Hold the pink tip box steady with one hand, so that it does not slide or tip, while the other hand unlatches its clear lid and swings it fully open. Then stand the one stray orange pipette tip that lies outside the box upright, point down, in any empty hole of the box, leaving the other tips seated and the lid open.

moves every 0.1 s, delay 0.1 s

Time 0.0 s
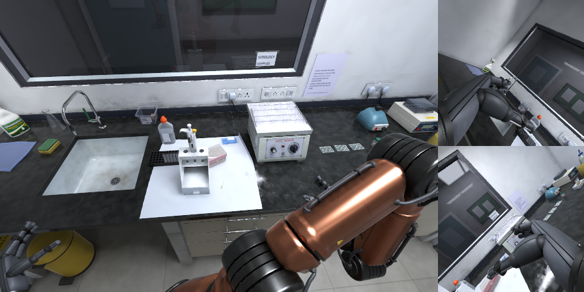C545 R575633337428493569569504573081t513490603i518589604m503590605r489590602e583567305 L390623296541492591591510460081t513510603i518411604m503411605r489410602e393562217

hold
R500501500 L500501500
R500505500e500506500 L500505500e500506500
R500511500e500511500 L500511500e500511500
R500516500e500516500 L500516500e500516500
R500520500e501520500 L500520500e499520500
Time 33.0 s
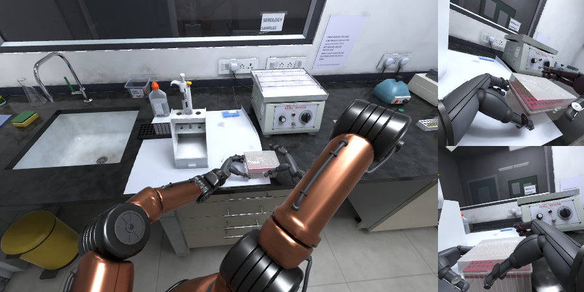C545 R545637370415537537524464590081t514474594i517603597m503604596r490600596e568559319 L525647370593534514511510401080t512507604i518412605m504418606r489422602e452593285

Rt498497496r499508493
hold
Rt500501501i501496502m500496503r500496503
R500497500498499495500t500508508i500489509m500488510r500489509
R500494501495498489500t500511509i500491507m500490507r500491507
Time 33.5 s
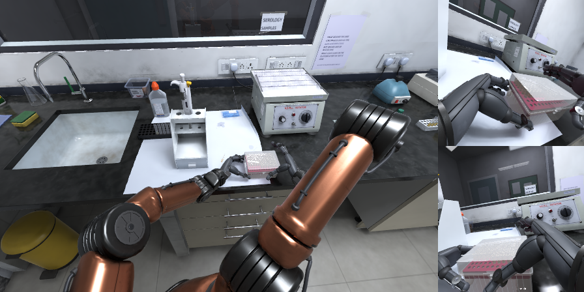C545 R545637370415537537524464590081t513469589i517609591m503610591r489609589e568559319 L525647370593534514511510401080t512507604i518412605m504418606r489422602e452593285

R499494501494498486500t500508506i500498501m500499500r500496503
R500495501494498485500t500498497i500499500m500499500r500498502
R500496502494497485500t500501501i500497502m500497503r500498502 Lt500453497i500521504
R499497502493497486500t500500499m500496503
R499498502493497486500m500497502
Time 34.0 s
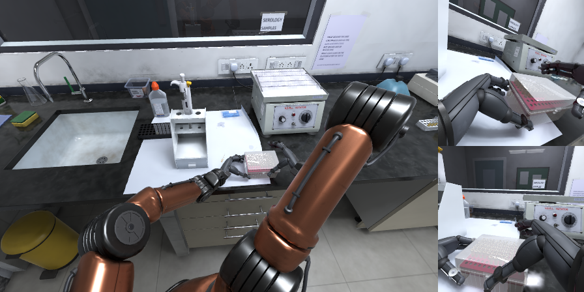C545 R545635370425560528511469594081t513476596i517600597m503601598r489600597e559547316 L525647370593534514511510401080t512507604i518412605m504418606r489422602e452593285

R499498502494497485500t500503502
R499499502494497485500t500510505i500493503m500495502
R498501502494497486500t500499500i501500500m500499500
R499503502494498486500t500502500i500499500m500499500
R499505502494498485500t500498499i500504499m500502500 Lt501453497
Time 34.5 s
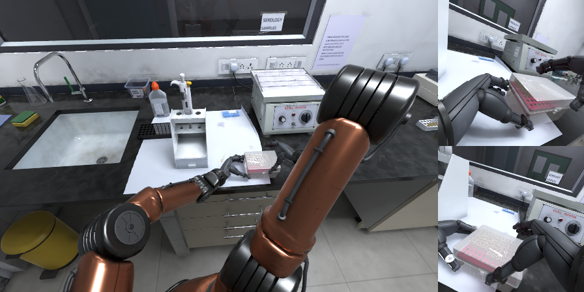C545 R545636371446583515498481598081t513482599i518595600m503596601r489599598e550538310 L525647370593534514511510401080t512507604i518412605m504418606r489422602e452593285

R498506502494497486500i500502499m500501500
R499506502494497487500t500499500m500501500
R500504501496498491500
hold
hold
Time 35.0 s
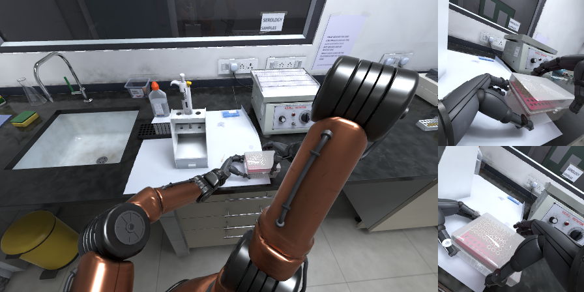C545 R545639372465593505491491599081t513481599i518597599m503598601r489599598e546535309 L525647370593534514511510401080t512507604i518412605m504418606r489422602e452593285

Rt500502501i500497502m500496502r500495503
Rt500505503i500496503m500495503r500494503
Ri500496503m500495503r500493503
Rt500504502i500495503m500495503r500494503
Rt500502500i500493503m500495502r500495502
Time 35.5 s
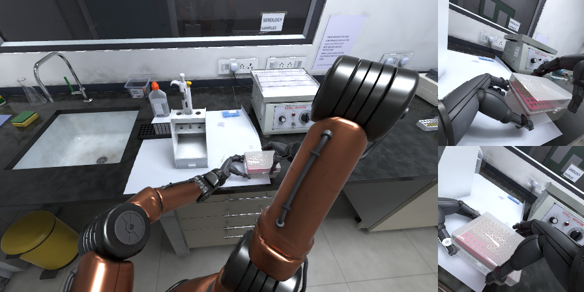C545 R545639372465593505491491599081t512484601i518594602m503594603r490593600e546535309 L525647370593534514511510401080t512507604i518412605m504418606r489422602e452593285

Ri500493503m500495501r500496501
Rm500495501r500495500 Lt502453497
Rt500499500i500501500m500494501r500495500
Rm500494500r500495500
Rt500499500m500500499r500499500
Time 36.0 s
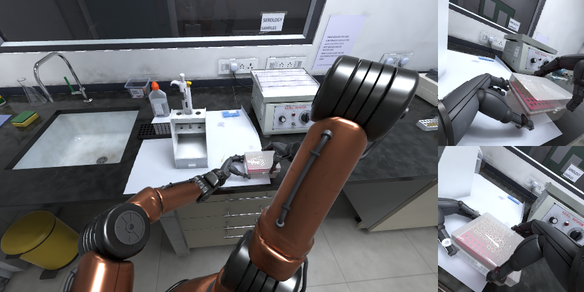C545 R545639372465593505491491599081t512485601i518590604m503586606r490585602e546535309 L525647370593534513511510401080t513507604i518412605m504418606r489422602e452593285

Rt500514503i500491502m500498500r500498500
Rt501533504i499481504m500492501r500496501
Rt502548500i499471504m500485501r500492501
Rt501546499i499471504m500484500r500491501
hold
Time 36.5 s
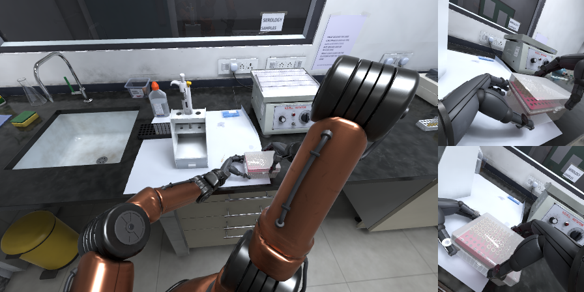C545 R545638372465593506491491599081t513489602i518588605m503585606r489585602e546535309 L525647370593534513510510401080t513507604i517412605m503418606r489422602e452593285

hold
Rr501491501
hold
hold
hold
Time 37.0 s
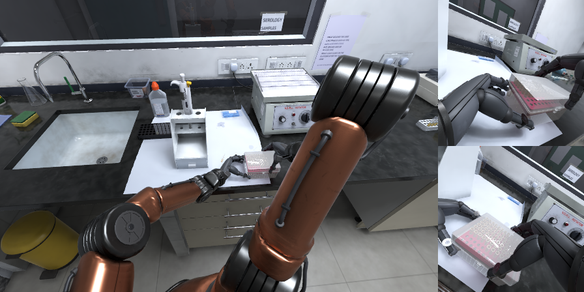C545 R545638372464593506490490599081t513489603i518588604m503586606r489585602e546535309 L525647370593534513511510401080t513507604i517412605m503418606r489422602e452593285

hold
Rt499544499m501483500r501491501 Lt500453497i501520504
R499502501
R499502501500501499500
hold
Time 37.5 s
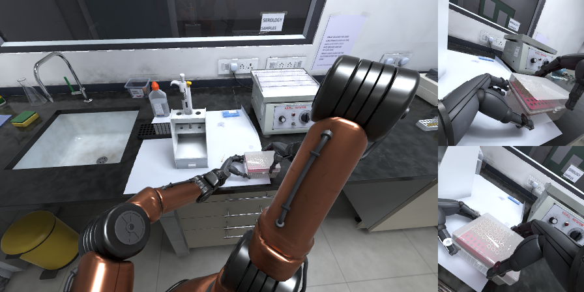C545 R545638372464593505490491599081t514489603i518588604m503586606r489586602e546535309 L525647370593534513511510401080t513507604i517412604m503418606r489422602e452594286

hold
R499501501498501500500 L500500500501500501500
R499501501496501499500 L500500500503500502500
R499500501496500499500 L500501500503500502500
R499500501495500499500 L500501500503500501500
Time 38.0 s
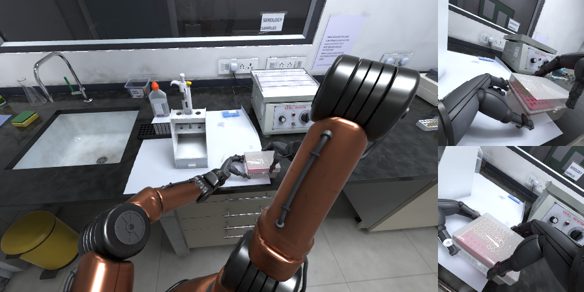C545 R545638372465594503491494599081t513489603i518588604m504586606r490586602e546535308 L525647370593535514510512401080t514507604i517412604m503418606r489422602e452593285

R499500501495501499500 L501501500503500501500t498453497i502520504
R499499501495501499500 L500501500503500502500
R499500500495500499500 Lt495453497i503520504
hold
hold
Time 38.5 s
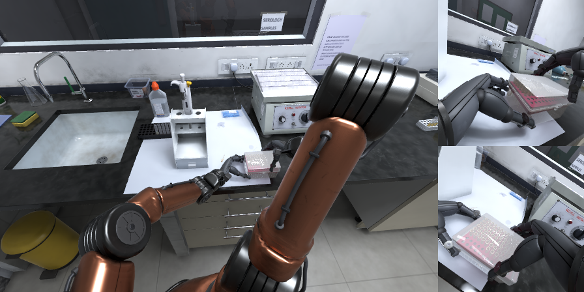C545 R545637372466594496491500600081t511489603i518588605m504586606r490586602e545534308 L525647370592536515510515402080t516507604i516412604m503418606r489422602e452593285

R499502500501500500500t501537502i498477504m500485500 L500500501500500500500t493453497
R499503499503500500500t500515503i499491502m500494500r500496501 L500500501499500499500
R500502499503500500500t500499500i500501500m500501500r500501500 L500500500499500499500
R500502500502500501500t499498499i500503499m500503500r500503500 L500500500499500499500
R503502500501499507500t499497498i500505498m500505499r500505499
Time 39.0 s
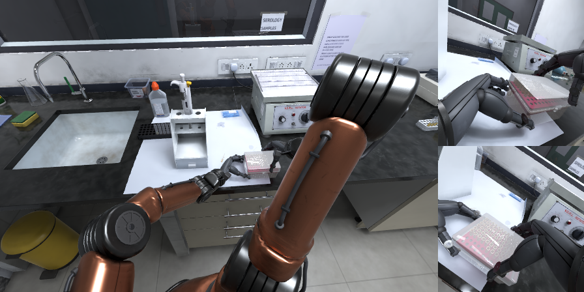C545 R545637372465594500491496600081t512485601i518588604m503587606r489587602e546535308 L525647370593535514510512401080t513507604i518412604m503418606r489422602e452593285

R506502500500499514500t500494496i500511494m500511495r500512495 L500500500500500500500
R508502501499499517500t499494496i500512493
R509501500499498517500t502495496i500508495e520517511
R508501500500498517500t501496496i500504497
R508501500500499518500t499499499i500502498
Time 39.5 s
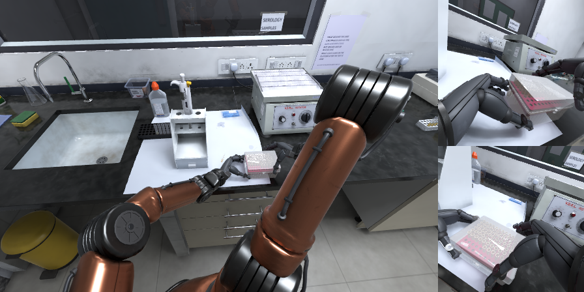C545 R548638372442581498490495599081t513477596i518598600m503598601r489599597e555543314 L525647370593534514511511401080t511507604i518412604m504417606r489422602e452593285

R507502500500499518500t499503502
R506503500501498517500t500503502
R506503500501499517500t500504501
R506504500501499517500t501502500
R506506500502499517500
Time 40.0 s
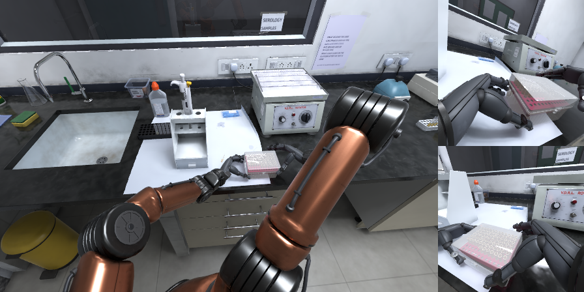C545 R551639372418557497490491599081t513480598i518597601m503598601r489599597e565556320 L525647370593534514511511401080t511507604i518412604m504417606r489422602e452593285

R505507500502499517500t500500501 Lt499453497m499521498
R505508500502499518500
R504508500502499516500i500503497
R503506499501500510500t499500500i499503496
Ri498502496
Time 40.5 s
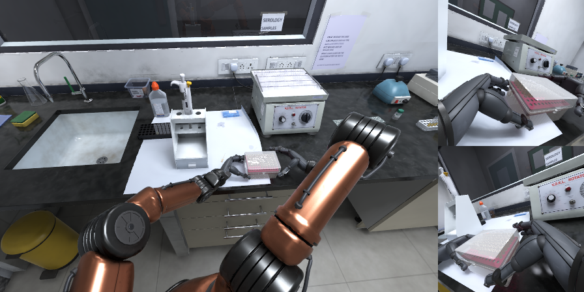C545 R553642372405530496491484598081t513481599i519598600m503598601r489599597e573571323 L525647370593534513510511401080t512507604i518412604m503418606r489422602e452593285

Ri499499498
Ri500499500
Rt500504503i500497503m500493504r500493504 L500501501t500453497
R500500499500501500500t500511506i500492506m500487505r500487505
R500500498500502500500i500490506m500487504r500487504
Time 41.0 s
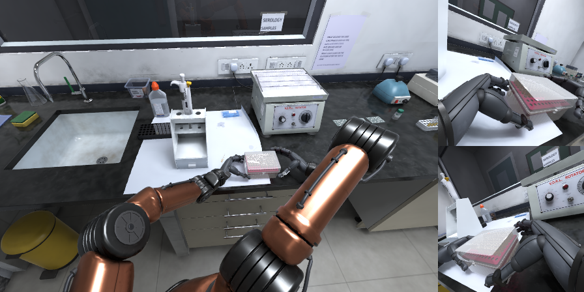C545 R553642372404528497492484598081t512482600i518598599m503595603r489596599e574571323 L525647370593534514510511401080t512507604i518412604m503418606r489422602e452593285

R500500498i500487505m500495501r500491502
Rt501507502i500494502m500498500
Rt501521505i500488504m500495501
Rt501535504i499482504m500490501
Rt502538503i499478505m500488501
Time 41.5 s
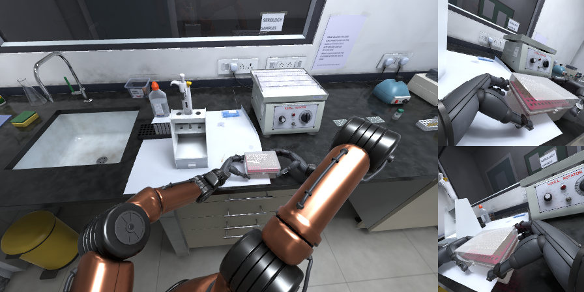C545 R553642371404528498494484598081t512489603i518594602m503588605r489585602e574571322 L525647370593534513510511401080t512507604i518412604m503418606r489422602e452593285

Ri499478505m500488501
Rt503535501i499476506m501486500r500494501
hold
hold
Lt501453497i500519504
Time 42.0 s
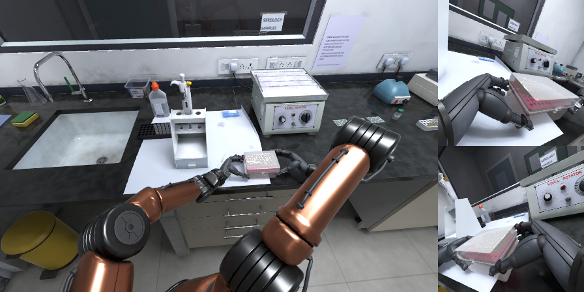C545 R553642371404528498494484598081t512494604i517593602m503586606r489583602e574571322 L525647370593534513510511401080t512507604i518412605m503418606r489422602e452593285

hold
hold
R498500499497500499500 L501501500502500501500
R498499500495500499500
R498498500494500500500 L502501500503500501500
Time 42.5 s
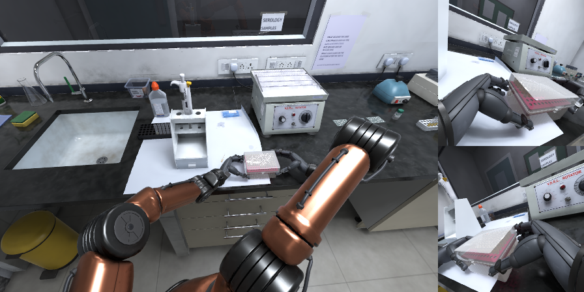C545 R553642371404529498494486599081t511493604i518593603m503585606r489583603e573570322 L525647370593535513510512401080t513507604i517412604m503418606r489422602e452593285

R498498499494500500500
R497498499494499499500 L502501500503499502500
R497498500494499499500t508535502 L501501501503499502500
hold
Rt512535502 Lt495453497i503520504m501519498
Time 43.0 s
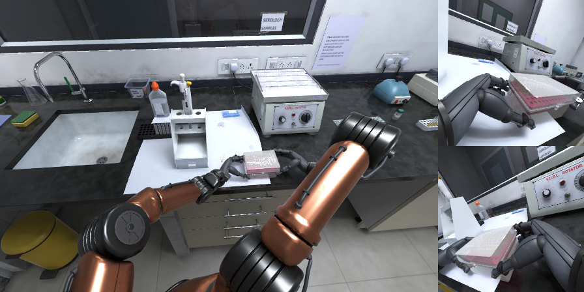C545 R553641372404529496494494600081t506493604i519592603m504586606r490584602e572567322 L525647370592536515510515402080t516507604i516412604m503418607r489422602e452594285

hold
Rt514535502i496476505m499487500
Lt493452497
R498501499496499500500t515536502r499494501 L502501500503500501500
R497501499494499500500 L502501500504500502500
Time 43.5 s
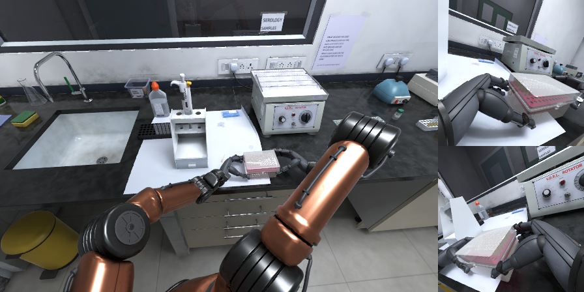C545 R553641372404529496494494600081t508493604i519592603m504585606r490584602e572567322 L525647370592536515510515402080t516507604i516412604m504418607r489422602e452594285

R497501499493500500500t516536502 Lt492452496i503520504
R497500499493500500500t517536502m498487500 L503501501504500501500
R497500500492499500500t519536502i495476505 Lt490452496
R497500500492499499500 L503502500504500501500
R497500499493499499500t520536502i495477505 Lt487452496i504521504
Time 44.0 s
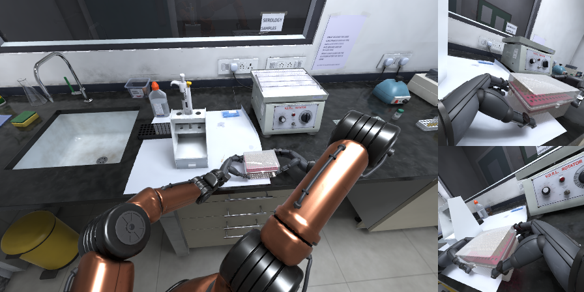C545 R553641372404529495494499600081t507493604i519591603m504586606r489584602e571566323 L525647370592536515510517402079t518507604i516412604m503419607r489422602e452594285

Rt521536502
Rt522536501i495477505m498486500
R496501499 Lt485452495i505521504
Rt522542499i494474504m498485499r499494501 L503502501504500502500t485450494i505523504m501519498
R496502499t522547497i494471504m498483499r499493501 Lt485448494i505524504m501520498
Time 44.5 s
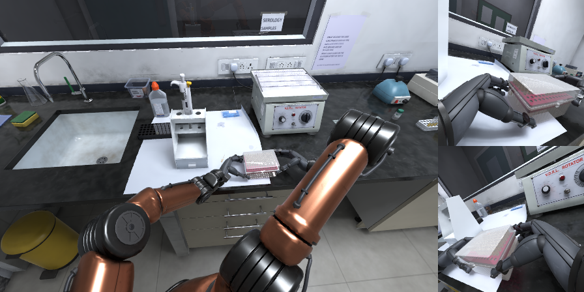C545 R553641372405530494494500600081t509493604i519592603m504585606r489583602e571566323 L524647370592537515510517402079t517507604i516412604m503419607r489422602e452593285

R495502499i495472504 L504502500504500502500t484448493
R495502499494499500500i495473504r500493501 L505502500505500502500
R495502500492500500500i495474504
R494502500491500500500 L505502501506501503500
R494501500491499501500t522549496i495472504m497483499r500493501 Lt484448493
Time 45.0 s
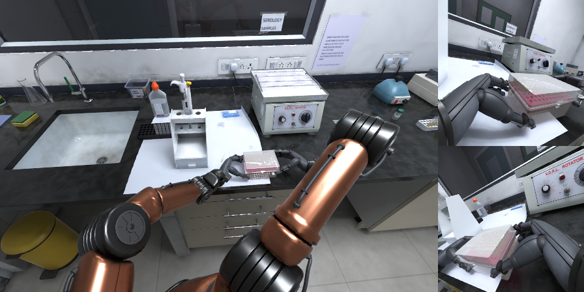C544 R553641372405530494495502600081t509493604i518590604m504585605r489583603e570566323 L524647370591538516510518402079t516507604i516412604m503419607r489422602e452593286

R494500501491499501500 L505503500506501502500
R493501500491499500500t494536493i502474502m501488499r501495500 L504505500505500502500t504446495i499530503m499518497
Rt489526496i503482502m501491500r501498500
Rt489517498i503489502m501494500r501499499 L505505500
Rt497504500i501496501m500498500
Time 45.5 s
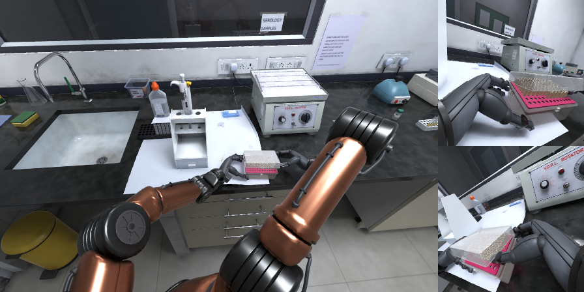C544 R554641372405529491494511599054t515511607i516578607m504576605r489578603e569565323 L524647370590540517509521403075t515506604i516415605m503422606r489422602e452593286

Rt498496500i501501500m500502500
Rt500493500i501502500
Rt500495499m500502500r500499500
Rt500489498i500504499m500506500r500506500 Lt502467486i501522495m501513497r500505500
Rt501492498i500502499 Lt502477485i501525491m501517497r500517500
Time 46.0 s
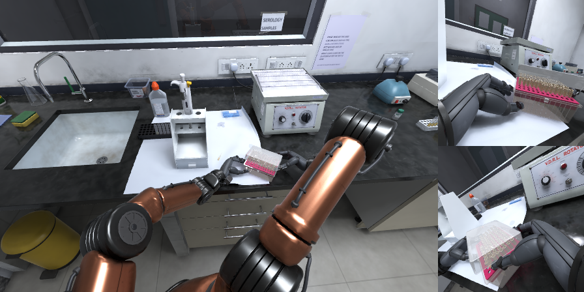C545 R552641371405529490494512599067t512500606i517582606m504578605r490578602e569565323 L525648370590540517508523403025t514471605i516432608m503435604r489422602e453594285

Rt501494498i501502498r500506500 Lt501489492i501519492m500513498r500520500
Ri501503498 Lt500497499i501516494m500515500r500525500
Ri501503497 Lt499508505i501506499m500507501
Rt500504501i500502498 Lt498530509i501487503m500486503r500498499
Rt500505502i500501499 Lt499540507i501470501m500470502r500478498
